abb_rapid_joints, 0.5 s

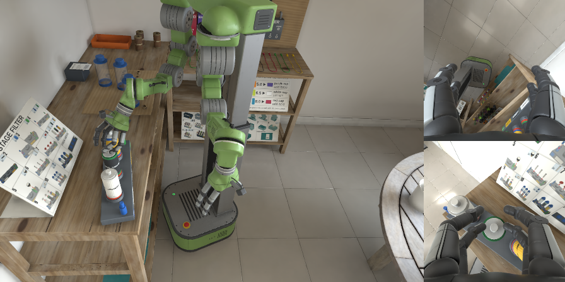R joints -46 -26 71 69 11 -89 137, 491 132 213, 61 27 -74, 40 -91 0, 33, tips 18 -25 147, 18 24 146, -18 24 146, -18 -24 147. L joints 72 -43 96 65 105 165 -136, 180 511 221, 0 0 -100, 98 20 0, 126, tips 18 74 147, 18 -74 147, -18 -74 147, -18 74 147. Torso joints 830. Base. Camera 474 953 965, -35 -64 -68, -91 41 8
T_ROB_R: MoveAbsJ [-45.6,-25.6,70.5,68.9,10.9,-88.5,136.6], vmax, fine, tool0;
T_ROB_R: g_MoveTo 33.0;
T_ROB_R: Set_thumb [18.5,-24.8,146.6];
T_ROB_R: Set_index [18.4,24.1,146.4];
T_ROB_R: Set_middle [-18.4,24.3,146.4];
T_ROB_R: Set_ring [-18.4,-24.2,146.7];
T_ROB_L: MoveAbsJ [72.5,-42.9,96.3,64.8,104.8,165.0,-136.4], vmax, fine, tool0;
T_ROB_L: g_MoveTo 126.1;
T_ROB_L: Set_thumb [18.4,74.0,146.6];
T_ROB_L: Set_index [18.4,-74.1,146.5];
T_ROB_L: Set_middle [-18.4,-74.1,146.5];
T_ROB_L: Set_ring [-18.4,74.1,146.5];
Set_torso [829.7];
Set_base [0.0,0.0,0.0];

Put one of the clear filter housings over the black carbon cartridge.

T_ROB_R: MoveAbsJ [-31.4,-27.5,77.6,69.3,30.4,-105.1,128.9], vmax, fine, tool0;
T_ROB_R: g_MoveTo 53.9;
T_ROB_R: Set_thumb [18.5,-35.1,146.6];
T_ROB_R: Set_index [18.4,35.0,146.3];
T_ROB_R: Set_middle [-18.4,35.1,146.4];
T_ROB_R: Set_ring [-18.4,-34.9,146.6];
Set_base [0.0,-0.2,0.0];
